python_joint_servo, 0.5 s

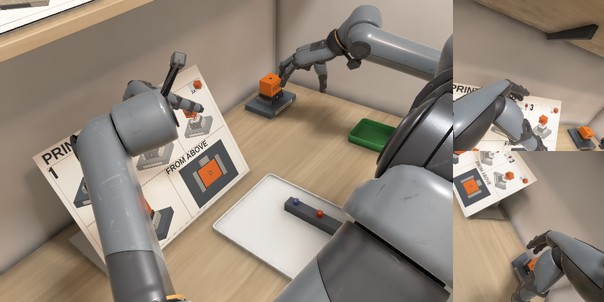R joints -9 38 -4 127 28 -62 -2, 517 -313 152, 22 -13 -97, 91 39 15, 88, tips 17 -5 124, 28 99 125, 6 99 125, -13 40 67. L joints 12 51 -9 114 -112 44 -126, 557 106 308, 16 -81 -56, -99 -16 -5, 96, tips 17 13 122, 29 -106 123, 6 -107 125, -18 -107 121. Torso joints 721. Base. Camera 56 504 684, 53 -57 -63, -77 -63 -7
right.servo_j([-0.162, 0.669, -0.076, 2.211, 0.494, -1.075, -0.037])
right.gripper.move(0.088)
right.move_thumb(0.017, -0.005, 0.124)
right.move_index(0.028, 0.099, 0.125)
right.move_middle(0.006, 0.099, 0.125)
right.move_ring(-0.013, 0.040, 0.067)
left.servo_j([0.216, 0.893, -0.150, 1.982, -1.954, 0.775, -2.207])
left.gripper.move(0.096)
left.move_thumb(0.017, 0.013, 0.122)
left.move_index(0.029, -0.106, 0.123)
left.move_middle(0.006, -0.107, 0.125)
left.move_ring(-0.018, -0.107, 0.121)
torso.move(0.721)
base.move(0.000, 0.000, 0.000)

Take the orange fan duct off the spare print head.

right.servo_j([-0.023, 0.502, -0.044, 2.072, 0.252, -1.286, 0.414])
right.move_thumb(0.017, -0.006, 0.123)
right.move_index(0.029, 0.099, 0.125)
right.move_ring(-0.013, 0.040, 0.066)
left.servo_j([0.215, 0.894, -0.149, 1.982, -1.953, 0.775, -2.208])
